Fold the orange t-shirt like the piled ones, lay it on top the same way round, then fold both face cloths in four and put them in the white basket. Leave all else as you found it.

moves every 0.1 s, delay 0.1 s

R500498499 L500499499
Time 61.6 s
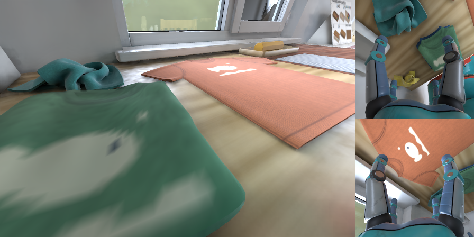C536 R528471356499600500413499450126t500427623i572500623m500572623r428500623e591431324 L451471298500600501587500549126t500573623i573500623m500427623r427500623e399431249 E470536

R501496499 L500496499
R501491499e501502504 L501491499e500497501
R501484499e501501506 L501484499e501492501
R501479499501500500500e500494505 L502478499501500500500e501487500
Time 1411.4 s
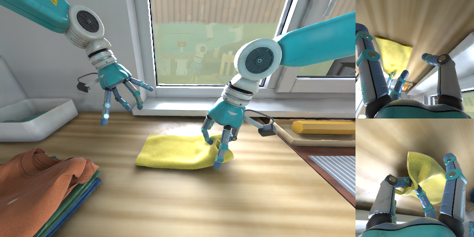C530 R524558320476597503403476510004t500485621i575500622m500503618r424500622e600483291 L466540341539592498424533557044t500528623i596500608m500472624r404500608e404457295 E500530

R497491499500500498500t500515492 L488492495504514505500t500501500m500499500
R496490500500500498500 L488491495504514505500
R495491500500500497500m500483487 L488492495504514505500
R494491500t500515491m500482487 L488492495504514504500
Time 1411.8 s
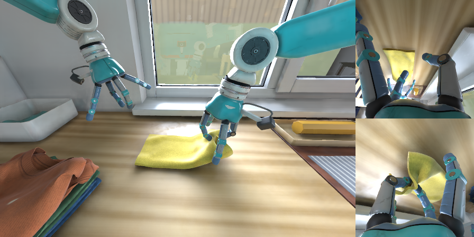C530 R523555320479598502403479510004t500485621i575500622m500503618r424500622e598481292 L461537339532595497436524573045t500529623i596500608m500471624r404500608e401454293 E500530

R493490500500499498500 L488492495504514504500
R493491500500500498500 L489493495505513505500
R493491500500500498500 L489494494504513505500
R493491500500500498500t500516491 L489494495504514505500
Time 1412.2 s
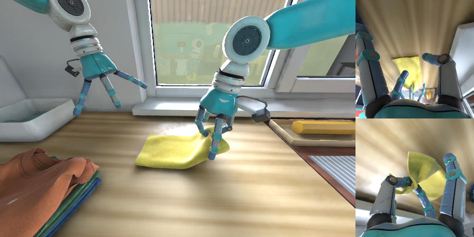C530 R520551320483598502402482510004t500485621i575500622m500502618r424500622e595479294 L456535337525597498451514586046t500529623i596500608m500471624r404500608e399451291 E500530

R492492501500500498500 L490494495504514505500
R492493501500500497500 L490496495504514504500
R492493500500500497500 L491497495503514504500
R492494500500500497500m500482486 L491497495503514504500
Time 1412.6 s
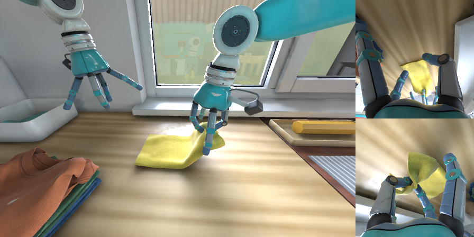C530 R517548321486599502401486509004t500485621i575500622m500503618r424500622e590477296 L451534336518598499470506595046t500529623i596500608m500471624r404500608e397448290 E500530

R493495500500500497500 L492496495502514503500
R492494500500500497500 L492496495501514503500
R491494500500500497500 L492497495501515503500t500501500m500499500
R491495500500500496500 L493497495502515503500
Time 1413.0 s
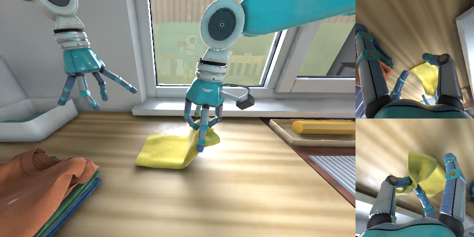C530 R513546321491600501401491510004t500485622i575500622m500502618r424500622e585476297 L447533334512599499490503599046t500529623i596500608m500471624r404500608e395447288 E500530

R490495500500500496500 L494498495502515503500
R490495500500500497500 L493498495502514503500
R490496500499500497500e484495502 L493498495501514503500
R491497501500500497500 L495497496501513503500
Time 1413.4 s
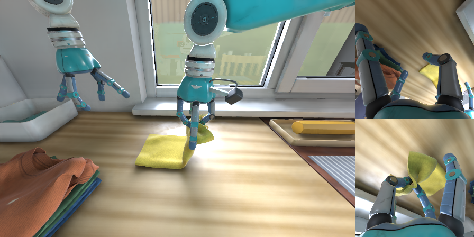C530 R509545321496600501401496510004t500485622i575500622m500502618r424500622e579475298 L444533332508600499512500599047t500530623i596500608m500470624r404500608e394447287 E500530

R491497500500500497500m500482487 L496498496501511503500
R493498499500500498500 L497498497501508502500
R495497500 L498499497501506501500
Rt500517490 L499499498
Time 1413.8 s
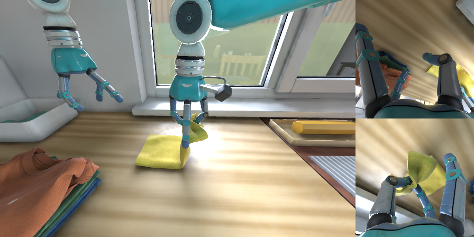C530 R506545322499600500400499510003t500485622i575500622m500502618r424500622e573474299 L442532331504600500527499596047t500530623i596500608m500470624r404500608e393446287 E500530

L499499499500501500500
hold
R500499499500500499500 L500498499
hold
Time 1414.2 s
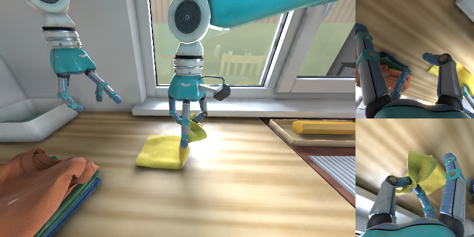C530 R506544322499600500400499510003t500485622i575500622m500502618r424500622e572473299 L442533331504600500529499596047t500530623i596500608m500470624r404500608e393446287 E500530

hold
hold
R498499500500500499500
R495499500500500498500
R492500500500500497500
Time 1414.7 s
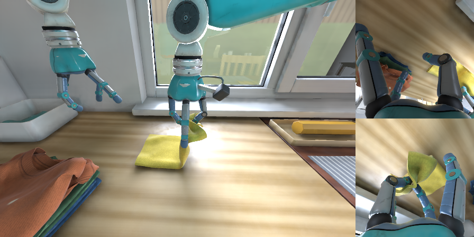C530 R505545322501600500400501510003t500485622i575500622m500502618r424500622e571473299 L442532331504600500529499596047t500530623i596500608m500470624r404500608e393446287 E500530

R491501500500499496500
R489502500499499495500
R488503501499500494500
R488504501500500493500
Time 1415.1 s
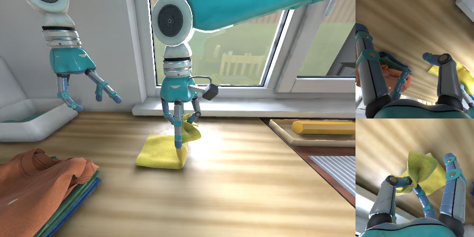C530 R501545322506600499401506509003t500484622i575500622m500501618r424500622e564474299 L442532331504600500529499596047t500530623i596500608m500470624r404500608e393446287 E500530

R488505500500500494500
R489505499500500495500
R491506500500500496500
R492507500500500497500
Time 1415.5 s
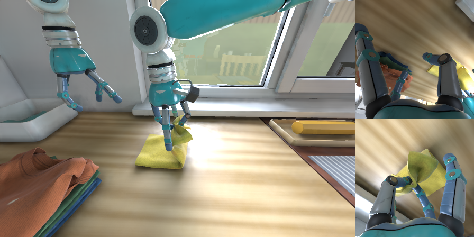C530 R497548323515599498402515509003t500484622i575500622m500501618r424500622e553476297 L442532331504600500529499596047t500530623i596500608m500470624r404500608e393446287 E500530

R492509499500500498500
R492510500500500498500
R492510500500500497500
R492510500
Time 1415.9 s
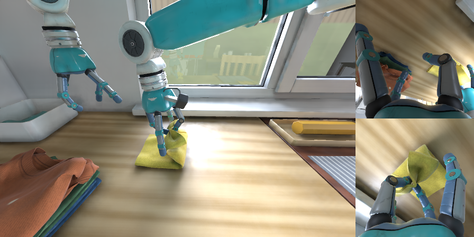C530 R493552323519598498402519509003t500484622i575500622m500501618r424500622e546480295 L442532331504600500529499596047t500530623i596500608m500470624r404500608e393446287 E500530

R492509500501500499500
R492507500m500483487
R493505500
R494504499
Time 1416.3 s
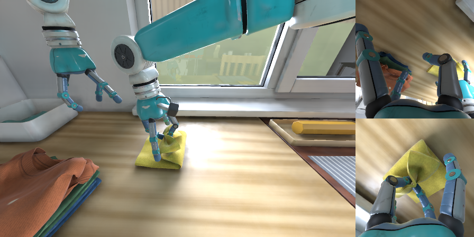C530 R490557323521598498403521509003t500484622i575500622m500501618r424500622e540483293 L442532331504600500529499596047t500530623i596500608m500470624r404500608e393446287 E500530

R496502500500500501500
hold
hold
R500499499
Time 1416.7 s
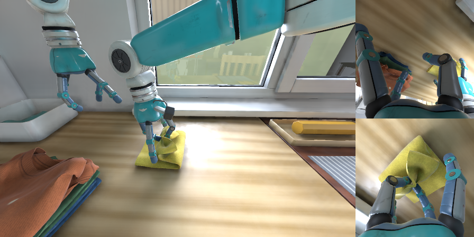C530 R488558324520598498403520509003t500484622i575500622m500501618r424500622e538485291 L442532331504600500529499596047t500530623i596500608m500470624r404500608e393446287 E500530

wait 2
L496498499
L490498499
L484499499
L481499500
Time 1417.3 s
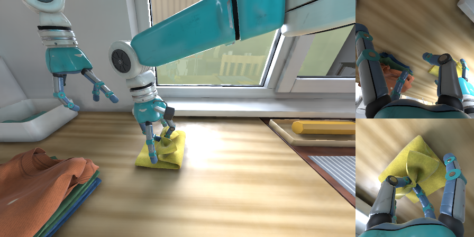C530 R488559324520598498403520509003t500484622i575500622m500501618r424500622e538485291 L439532331504600500529499596047t500530623i596500608m500470624r404500608e391446286 E500530

L476498500
L473497500
L475498499
L479498499
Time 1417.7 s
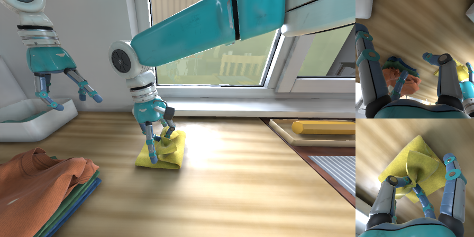C530 R488559324520598498403520509003t500484622i575500622m500501618r424500622e538485291 L429532331504600500529499596047t500530623i596500608m500470624r404500608e385447282 E500530

L484498500
L488498500
L493498499
hold
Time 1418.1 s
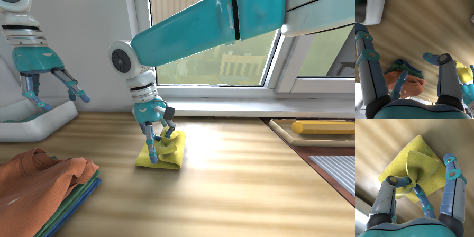C530 R488559324520598498403520509003t500484622i575500622m500501618r424500622e538485291 L422532332504600500529499596047t500530623i596500608m500470624r404500608e381447279 E500530

hold
hold
R499498499500500502500t500517490i502500499m500485489r498500499
R499498498501500504500t500509495i509500495m500497497r491500496
R500498498501500504500t500501500i517500490m500512504r484500491
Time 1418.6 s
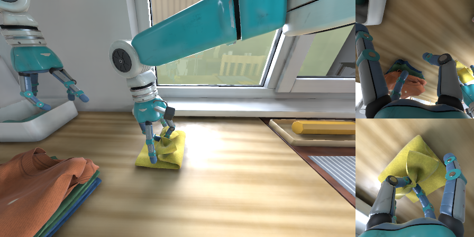C530 R488558324518598498402518509003t500484622i576500621m500501618r423500621e539485292 L422532331504600500529499596047t500530623i596500608m500470624r404500608e381447279 E500530

R501497499500500504500t500498501m500517505r486500491
R501497499500500505500t500493501i510500493m500521505r488500491
R501497499500500505500t500495501i507500494
R501497499501500505500t500493500i505500496m500510501e509495505
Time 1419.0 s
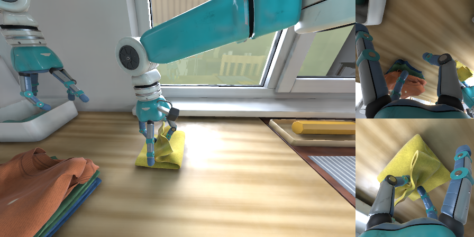C530 R488558323512599499401512509026t500480623i592500612m500519623r407500611e544484294 L422532331504600500529499596047t500530623i596500608m500470624r404500608e381447279 E500530

R501497499501500504500t500497500m500503500r498500498
R501497499500500504500t500494500m500505500
R501498499500500504500t500495500
R500498499500500503500
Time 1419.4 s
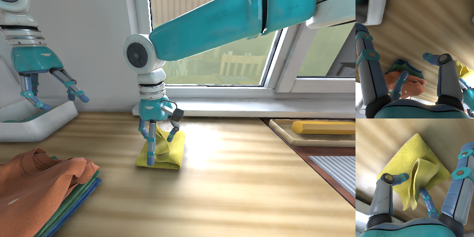C530 R488557324505600500401505509039t500474623i596500608m500527624r404500609e548483295 L422532332504600500529499596047t500530623i596500608m500470624r404500608e381447279 E500530

hold
hold
Rm500500499
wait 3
R497499499500500501500t500501500
R494499499
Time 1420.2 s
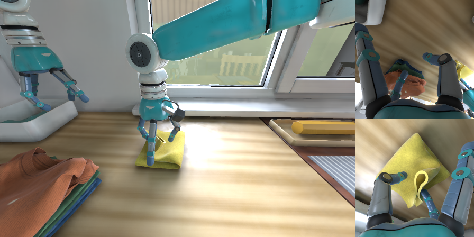C530 R488557323503600500400503509044t500471623i596500608m500529623r404500608e550483296 L422532331504600500529499596047t500530623i596500608m500470624r404500608e381447279 E500530

R493500499501500502500m500499500
R494499499501500502500t500501500
R494499499500500502500t500505499i498500501m500494499r501500501
R493499499500500502500t500501500i499500500m500500501r500500501
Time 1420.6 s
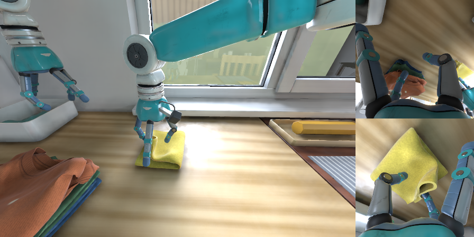C530 R485558323501600500400501509042t500472623i596500608m500528623r404500608e548483295 L422532331504600500529499596047t500530623i596500608m500470624r404500608e381447279 E500530

R493500499500500502500i501500499m500500501
R493500499501500502500i501500499
R494499499501500502500
R494499499500500502500t500501500m500499500r498500498
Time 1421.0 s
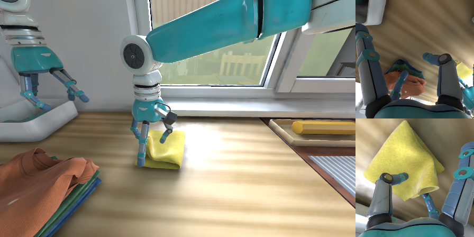C530 R482558323498600500400498509040t500474623i596500608m500527624r405500610e547484295 L422532331504600500529499596047t500530623i596500608m500470624r404500608e381447279 E500530

R493499499500500502500r498500498
R493499499500500502500i501500500m500498499
R493499499500500502500t500501500i500500501
R494499499501500503500i500500501
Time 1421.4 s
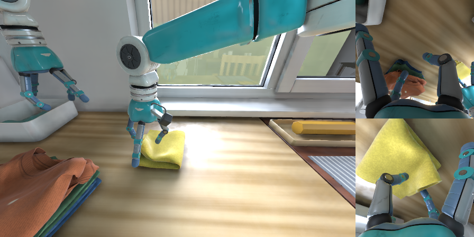C530 R479558323495600501401495509038t500475623i596500608m500526623r405500610e545485294 L422532331504600500529499596047t500530623i596500608m500470624r404500608e381447279 E500530

R494499499501500503500t500504499i498500502m500493498r499500499
R494499499500500502500t500502500i499500500m500498500r498500498
R493499499500500502500t500505498m500494498r499500499
R493499499500500502500t500500501m500501501r498500498
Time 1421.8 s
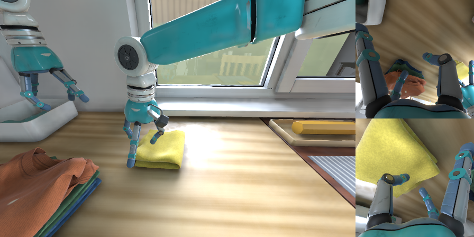C530 R476558323492600501401491509031t500477623i595500610m500522622r406500611e544486294 L422532331504600500529499596047t500530623i596500608m500470624r404500608e381447279 E500530

R494499499500500502500t500503499i502500498m500496499
R494498499501500502500t500499501i504500497m500501501
R493498499501500503500t500503499i503500497m500495499r498500498
R493499499t500499501i503500497m500502501r497500497
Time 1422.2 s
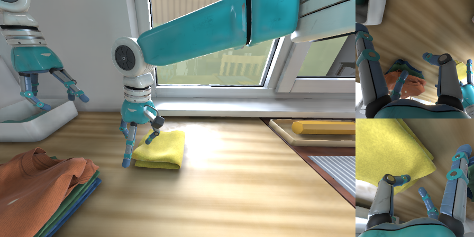C530 R474559323489599501401489509027t500479622i593500612m500520622r406500611e543487293 L422532331504600500529499596047t500530623i596500608m500470624r404500608e381447279 E500530

Ri502500498m500502501
R499498499
hold
hold
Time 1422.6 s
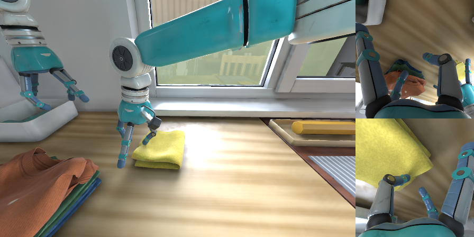C530 R472559323487599502401487509029t500479623i596500609m500521623r407500611e542487293 L422532331504600500529499596047t500530623i596500608m500470624r404500608e381447279 E500530

R499492499500500501500t500499500
R499484500500500502500t500498500m500502500
R499477500500500502500
R501474500500501502500t500498500m500502500 L501498499500501500500
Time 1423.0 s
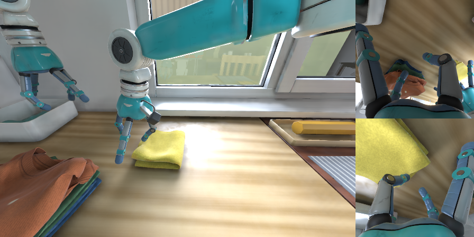C530 R471554323485599502402485509031t500477623i596500609m500522623r407500611e543486293 L422532331504600500529499596047t500530623i596500608m500470624r404500608e381447279 E500530

R504473499e511482506 L501498499500504501500
R510474498500500499500t500498500m500502500 L501499499500508501500
R520475496500499497500 L502499499501511501500e503498502
R529476495499500497500m500502500 L502499499501512501500
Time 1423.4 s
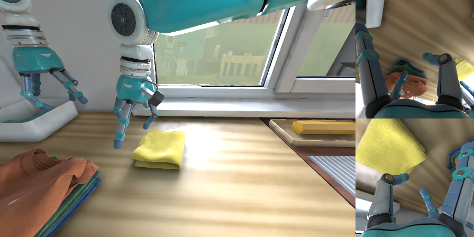C530 R474544323485599502402485509035t500475623i596500609m500524623r407500611e548479296 L422532331503600500537499593047t500530623i596500608m500470624r404500608e382448279 E500530

R538479494499500497500t500499500 L503498498500512501500
R542483493499500496500t500498500m500502500 L504498498500512501500
R541486493499500496500t500499500 L504498498500512502500
R540489493499500496500t500499500e534487501 L504498498500513502500
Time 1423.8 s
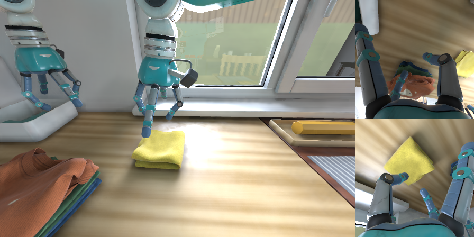C530 R491536320490599501401490510039t500474623i596500609m500526623r407500611e563472299 L424532331501600500553499585047t500530623i596500608m500470624r404500608e382447280 E500530

R538493494500500497500 L505499498500514500500
R535495494500500497500t500499500m500501500 L506499498501514500500
R533497494 L506499498501514500500
R533497494499500498500t500499500 L508498498500515500500
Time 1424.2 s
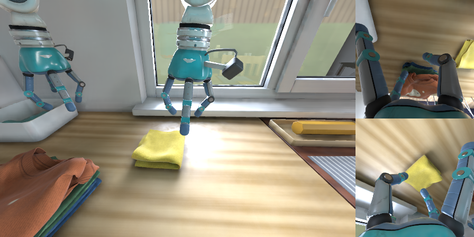C530 R507533318494600501401494510041t500473623i596500609m500527623r407500611e577468298 L426532331500600501570500572047t500530623i596500608m500470624r404500608e383447281 E500530

R533497494499500498500 L509499498499515500500
R533497494500500498500m500501500 L509499498500514500500
R533497494500500498500 L509499497500514500500
R534497493500500498500t500499500 L510499497500515500500
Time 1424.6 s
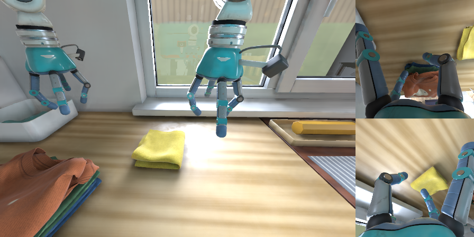C530 R521532315496600501401496510042t500472623i596500609m500528623r407500611e590466296 L429532330500600500583500555047t500530623i596500608m500470624r404500608e385448282 E500530

R533498492500500498500e527493490 L511500497500515499500
R532498492499500498500m500501500e525492489 L511500497500515499500e506499504
R532498491499501498500 L511499497500515501500
R534498490500503499500 L512498497500514502500
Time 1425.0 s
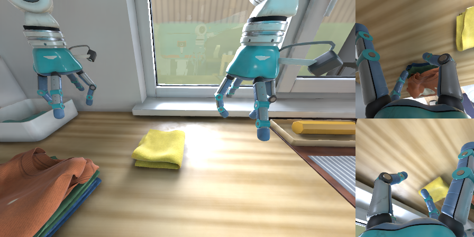C530 R535532312499600500401499510044t500471623i596500609m500529623r407500611e602463291 L434532329500600500594500534047t500530623i596500608m500470624r404500608e387448283 E500530

R534499488500504500500 L513500497500514502500
R532499487500504500500t500499500 L514500497500514502500
R532499485500504500500 L515500497500515502500
R532499484500504500500 L515499497500515502500
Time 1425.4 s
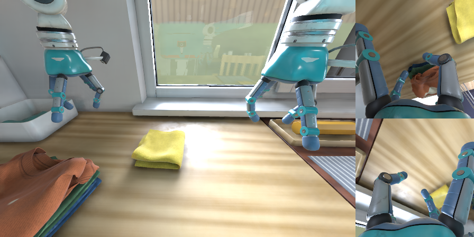C530 R550532307499600500401499516045t500471623i596500609m500529623r407500611e615462283 L440533328497600500599503514047t500530623i596500608m500470624r404500608e391448286 E500530

R529499485500503500500 L514500496500513502500
R525499487500502499500 L512500496499510502500
R519499490499502499500 L509500497499508501500
R513499492499502500500 L507499498500506501500
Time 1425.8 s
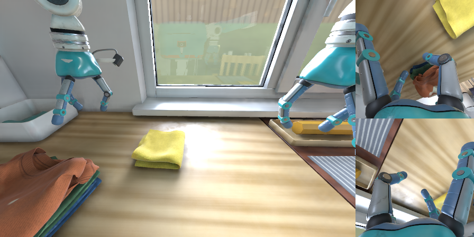C530 R562532301500600501402500520045t500470623i596500609m500529623r407500611e625461273 L445533327494600500600506495047t500530623i596500608m500470624r404500608e395449289 E500530

R507499495
L501498499500501500500
L500499500
hold
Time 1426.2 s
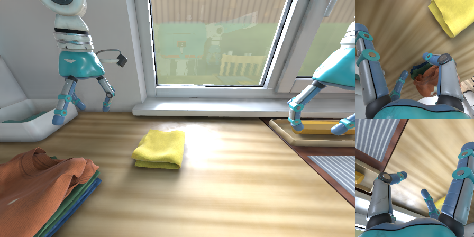C530 R565532300499600500402499521045t500470623i596500609m500529623r407500611e628460270 L447534326493600501599507491047t500530623i596500608m500470624r404500608e397449290 E500530

L501499499
L507498499
L514498499501501501500
L521499498501501502500
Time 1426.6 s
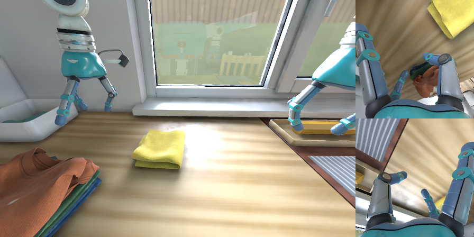C530 R565532300500600500402500521045t500470623i596500609m500529623r407500611e628460270 L449534327493600501599507491047t500530623i596500608m500470624r404500608e397449290 E500530

L527500498500501502500
L533501498500502502500
L536502498501502503500e535500511
L538503497501501503500
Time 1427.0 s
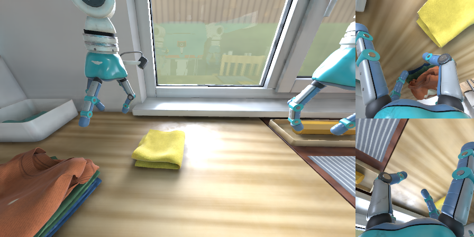C530 R564532300500600500402500521045t500470623i596500609m500529623r407500611e628460270 L461534326490599501599510488047t500530623i596500608m500470624r404500608e407450294 E500530

L538503497501501503500
L537504497501502503500
L537506497500502503500
L539509496500501503500
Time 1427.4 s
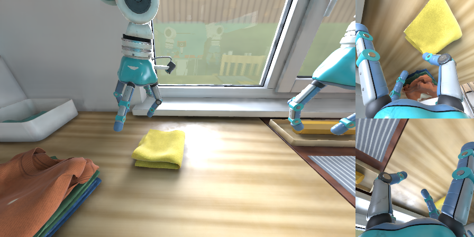C530 R564532300500600500402500521045t500470623i596500609m500529623r407500611e628460270 L477536325485599503598515486047t500530623i596500608m500470624r404500608e424451298 E500530

L541512496501500503500
L541515496501500503500
L538519496501500503500
L528522496501500503500
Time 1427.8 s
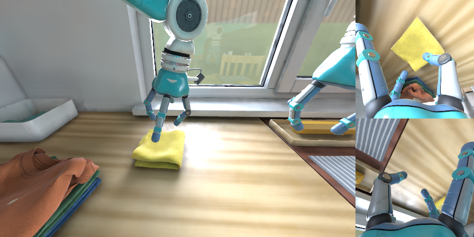C530 R564532300500600500402500521045t500470623i596500609m500529623r407500611e628460270 L495543323480598503597520486047t500530623i596500608m500470624r404500608e442458299 E500530

L518524497501500503500
L508525498501501502500
L502524499
L499520500
